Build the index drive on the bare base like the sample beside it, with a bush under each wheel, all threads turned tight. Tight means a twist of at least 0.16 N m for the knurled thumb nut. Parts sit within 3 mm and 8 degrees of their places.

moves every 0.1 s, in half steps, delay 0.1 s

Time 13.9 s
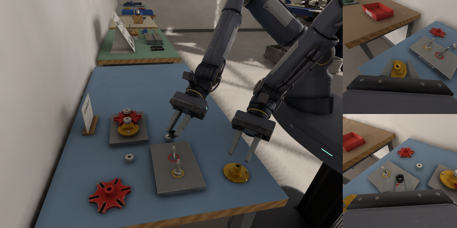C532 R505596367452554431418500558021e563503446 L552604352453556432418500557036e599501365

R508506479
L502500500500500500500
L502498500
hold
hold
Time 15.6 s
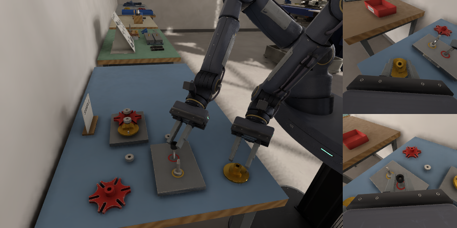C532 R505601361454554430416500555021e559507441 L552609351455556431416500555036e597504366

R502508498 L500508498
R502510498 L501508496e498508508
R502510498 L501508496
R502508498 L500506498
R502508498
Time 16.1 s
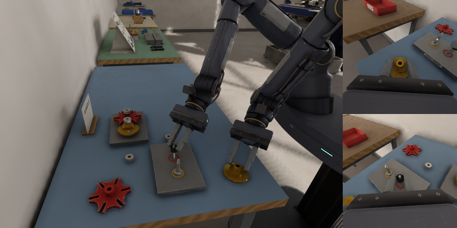C532 R505604361454554430416500555021e558509440 L552612351455556431416500555036e596506367

R502508500 L502500498
R502510500
R502510498
R502510498
R502508498
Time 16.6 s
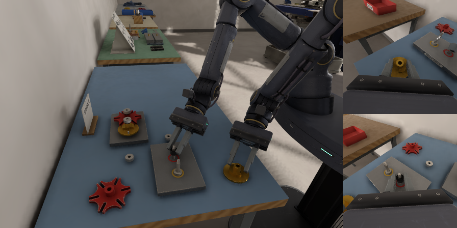C532 R505607361454554430416500555021e556511439 L551612351455556431416500555036e596507368

R502508498
R502510498
R502510498
R502510500
R502508500
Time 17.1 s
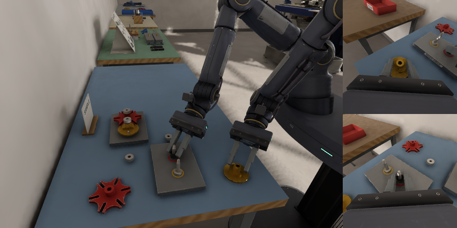C532 R505610361454554430416500555021e555513438 L551612351455556431416500555036e596507368

R502506500
R502502498
hold
hold
R502500498502500500515 L502500498500500500464
hold
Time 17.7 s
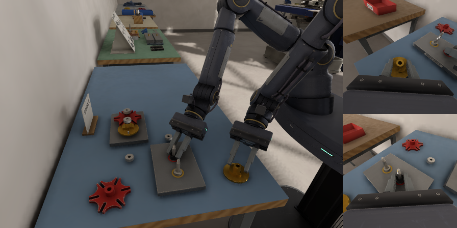C532 R505612361454554430416500555021e555514438 L551612351455556431416500555036e596507368

hold
hold
hold
hold
R505490505 L498488498500502500500
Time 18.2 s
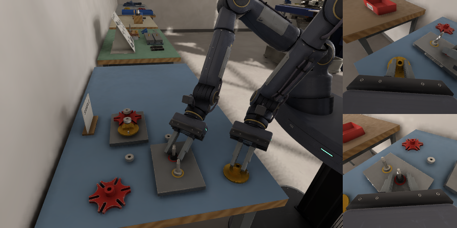C532 R505612361454555430416500555036e555513437 L551612351455556431416500555020e596507368

R509478516e510486522 L492472498500508500500
R509462535500506500500e520470533 L476458497500520502500
R505450556500512500500 L454450495500536502500
R498444571502516500500 L438450494500546502500
R492446582502520498500 L432458493500550500500
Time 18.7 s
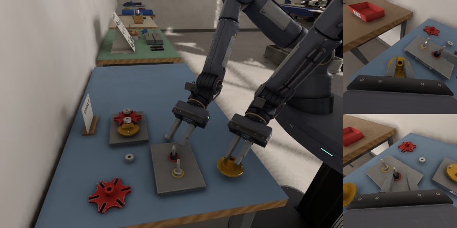C532 R506603371450555433420500560036e559507443 L544604350442556441429499570020e599500363

R487446585502524498500 L432462495498554500500
R485446587502524498500 L432462495500556502500
R488448581500522498500 L433462497500556502500
R489456573502520498500 L436462495500554500500
R491466553502516498500 L437466498500554500500
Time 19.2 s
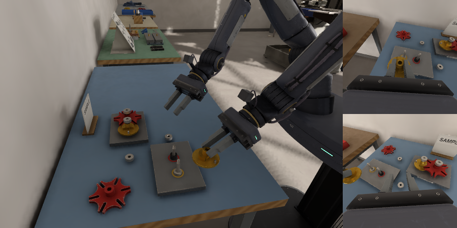C532 R503590394438557445434500575036e573493453 L525594349421556476471500596020e601492347

R495476538500512500500 L435466497500554502500
R497486524500506500500 L440478496500552502500
L450492496500544500500e486536385
L466506495500532502500e482542407
L482516496502518502500e482536447
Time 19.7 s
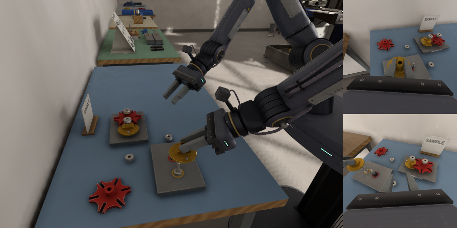C532 R501586401435558450439500579036e579489457 L509590348418557513515500599020e600494320

L496516501e484524478
L500506502
hold
hold
L502498498
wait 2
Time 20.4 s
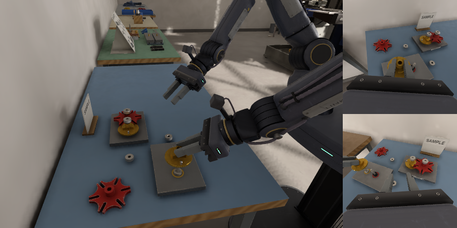C532 R501586401435557450439500579036e579489456 L508593348419556517520500598020e598499313

hold
L502498500
L504502501
L504504499500500502500
L504506499
L502508498
L502510500
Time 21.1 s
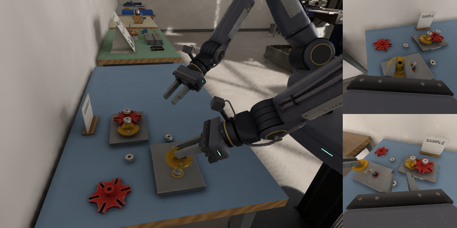C532 R501586401435557450439500579036e579489456 L508595348419556517520500598020e597500313

L502508500
L502508500
L502508498
L502508498
L504506499
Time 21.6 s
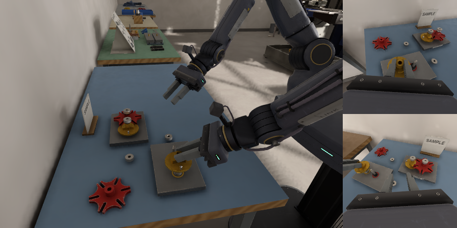C532 R501586401435557450439500579036e579489456 L508598348419556517520500598020e595502312

L504508499
L502510498
L502510498
L502506498
L502506498
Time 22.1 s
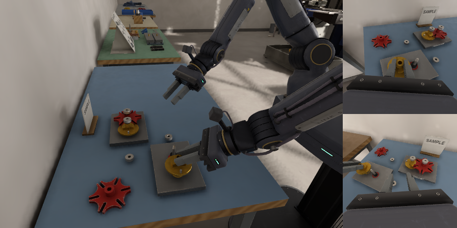C532 R501586401435557450439500579036e579489456 L508601348419556517520500598020e593505312

L502508498
L502510498
L502508498
L502506498
L502508498
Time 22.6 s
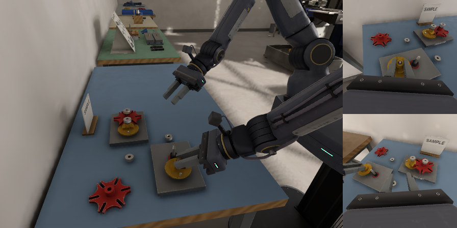C532 R501586401435557450439500579036e579489456 L508604348419556517521500598020e592507311

L502508498
L504506499
hold
hold
L502498498
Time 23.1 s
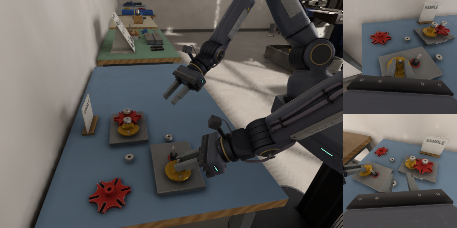C532 R501586401435557450439500579036e579489456 L508606348419555517520500598020e591509311

hold
L502500498500500500518
hold
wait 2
L502498500
hold
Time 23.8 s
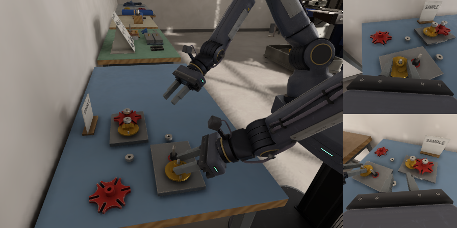C532 R501586401435557450439500579036e579489456 L508606348419556517520500598038e591509310

L506486499
L511468498
L509444496e531456510
L504420491500496500500
L483414484500492502500
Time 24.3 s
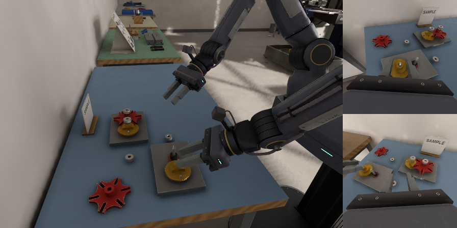C532 R501586401435557450439500579036e579489456 L509598347419556517520500598038e594503311

L450426476502486502500
L420438470502482502500
L412448470501482504500
L412450470499482504500
L411448466499480504500
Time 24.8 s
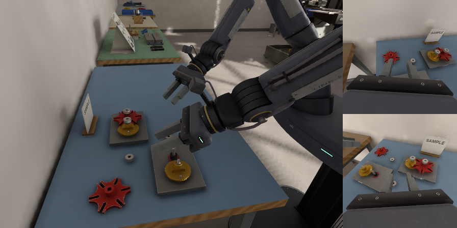C532 R501586401435557450439500579036e579490456 L492580340416553506506499600038e598496321

L411452468499480506500
L413466468499480506500
L429502478499484504500
L456554487499490504500
L478594489500494502500
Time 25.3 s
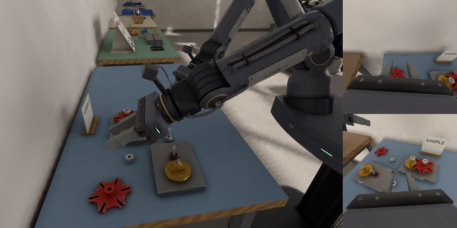C532 R501586401435557450439500579036e579490456 L469574333414551492490500600038e590505345

L492610490
L499600496
L503588496
L502572498
L502550498
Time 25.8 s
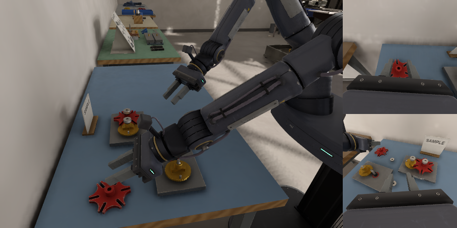C532 R501586401435557450439500579036e579490457 L467601332414550490488500599038e580522338

L502528498
hold
L504500499
hold
hold
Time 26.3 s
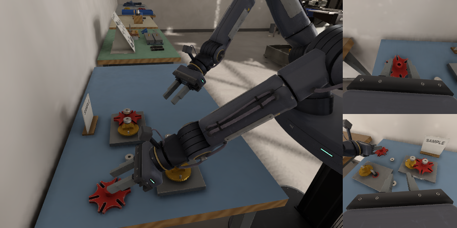C532 R501586401435557450439500579036e580490457 L467606332414550490489500599038e578527335

hold
L496516499
L490532498
L491536496
L493526496
L498514500
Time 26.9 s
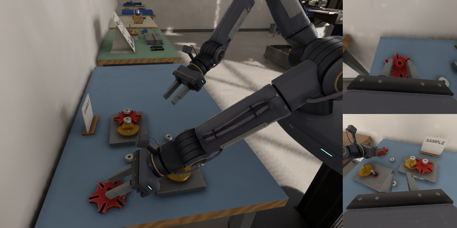C532 R501586401435557450439500579036e579490457 L465612332414550490488500599038e576532335

hold
L502498498
hold
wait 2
L500498500500498500462
L498498498
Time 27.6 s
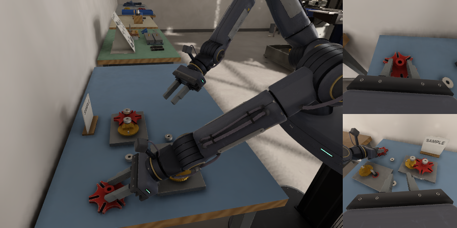C532 R501586401435557450439500579036e579490457 L464614332414550490489500599038e576535335

L498498500500500502500
hold
hold
L504494499
L508476500
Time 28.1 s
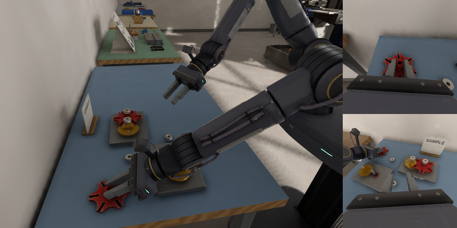C532 R501586401435557450439500579036e579490457 L464614332414550490488500599022e576536336

L515456505
L535438521502504500500
L556434538500506500500
L569442551500508500500
L582452561500508500500e536422501
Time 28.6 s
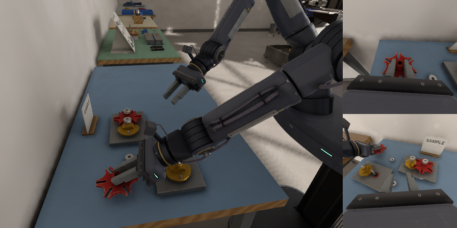C532 R501586401435557450439500579036e580490457 L470603336414550492490500600022e580522334

L585460564500508500500e537430507
L585464564500508500500e539438510
L586468562500510500500e539446510
L584472562500510500500e536452513
L573486553500508500500
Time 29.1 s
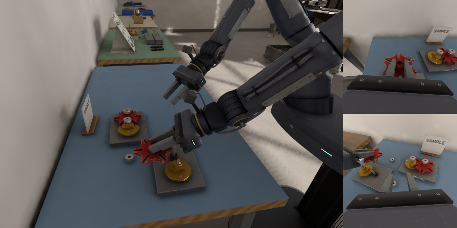C532 R501586401435557450439500579036e579490457 L493592353413550499498500600022e591503335

L557504542
L536520525500504500500
L516524511
L506518501
hold
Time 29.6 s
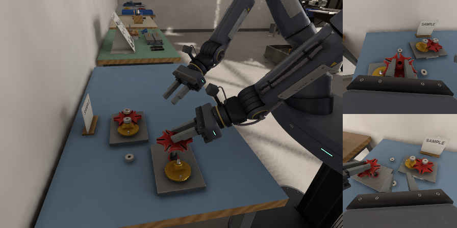C532 R501586401435557450439500579036e579490456 L505594363413550503503500600022e593500337

hold
hold
hold
L502498498502496500500
L502498498502492500500
L502498498500490500500
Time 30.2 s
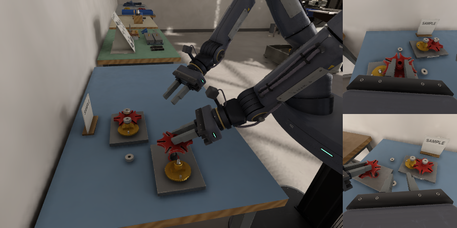C532 R501586401435557450439500579036e579490456 L505595362413550501501499600022e592500337

L502498500500488500500
L502502498500490500500
L502506500
L502508498e496508509
L502510498
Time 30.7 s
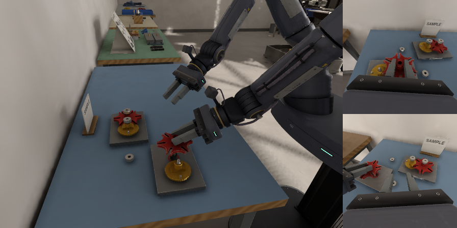C532 R501586401435557450439500579036e579490456 L505596363414550495494500600022e592501342

L502510498
L502510498
L502508498
L502508498
L502508498
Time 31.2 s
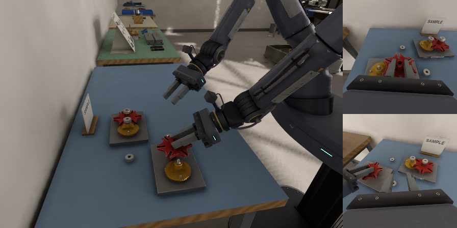C532 R501586401435557450439500579036e579490457 L505599363414550495494500600022e591503343

L502510498
L502510500
L504512501
L504508501
L504508501
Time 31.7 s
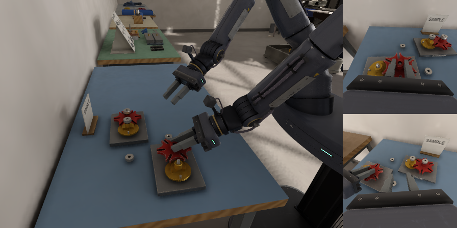C532 R501586401435557450439500579036e579490457 L505603362414550495494500600022e589506343

L504508501
L504510501
L504510501
L504510501
L504506501
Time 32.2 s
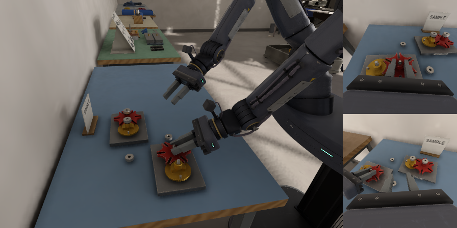C532 R501586401435557450439500579036e579490457 L505606362414550495494500600022e588508343

hold
hold
hold
R503506495502494498503 L504500501500500500516
R504516489503488496500
R505528483505480495500
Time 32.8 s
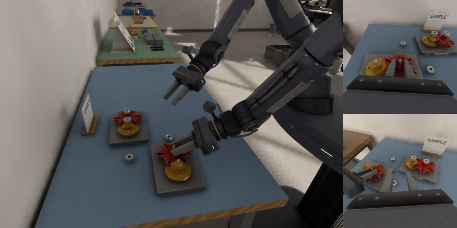C532 R501587400437558449437499577036e579490457 L505606363413550495494500600023e587509343

R504534478505474493500 L502498498
R500532482505476495500e470542527
R498526487505480497500e475502464
R509528477507478495500e474496448 L505496497
R508534481509476494500e473508454 L511482496
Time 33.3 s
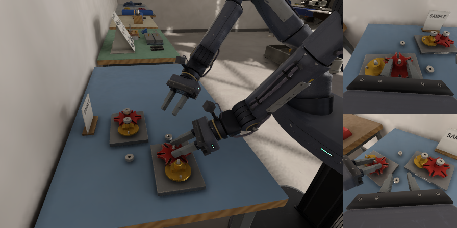C532 R501595395452564440422500563039e572499462 L505606363414550495494500600038e587509343

R508540481509472494500e467514451 L519464496
R508542481509470496500 L536450481500498498500
R507538483507474495500 L555448460500496498500e544442474
R506532489507484497500 L567454442500496498500e546444462
R504524491504490499500 L571466431501494496500e544452452
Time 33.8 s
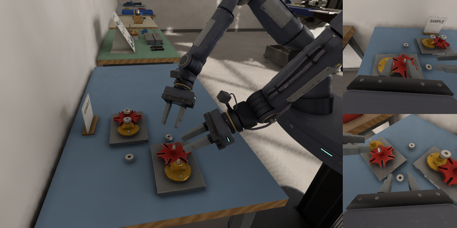C532 R503606391470571436409500542039e564502451 L514596357414551494492500600038e594499340

R501512494 L573476423501494496500e541458447
R502504498 L575482421501494496500e542466441
R502498500 L573482421501494496500e544472425
L571482422501494496500e547476426
L571482420501492496500
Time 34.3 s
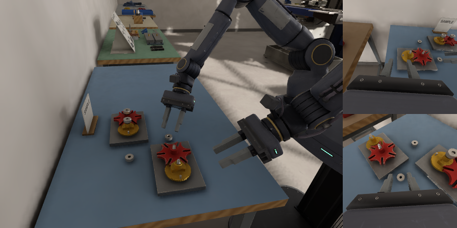C532 R503609390472572436408500540039e562505449 L534590336417554489487499599038e606488324

L573484423501492496500
L567486430501494496500
L560486436501496496500
L542490455500496498500
L528494471
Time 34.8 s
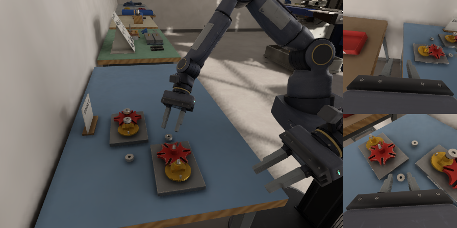C532 R503609390472572436408500540039e562505449 L551586318419557486482499598038e623481309

L515498485
hold
hold
hold
hold
R499514496
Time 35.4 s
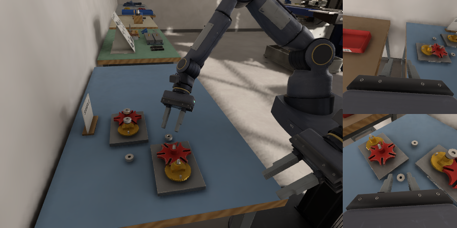C532 R503609390472572436408500540039e562505449 L553586315419557485481499598038e626480307

R496530491
R496534489
R496528491
R499516496 L502498500
hold
